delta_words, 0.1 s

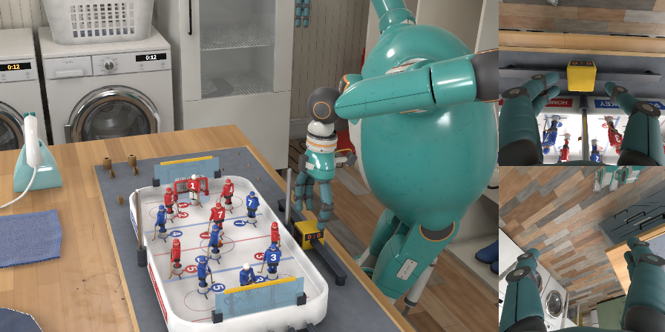R 170 405 1924, -1 100 0, -12 0 -99, 126, tips 0 -75 146, 12 74 147, -12 74 147. L 138 637 1116, -6 100 -3, 32 -1 -95, 67, tips 0 43 145, 12 -41 147, -12 -42 147. Base. Camera 718, 0 43 90, 100 -1 0

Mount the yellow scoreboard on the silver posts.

R right 0 L down 3 tipaway 0 open 1t500500500i500500500m500500500
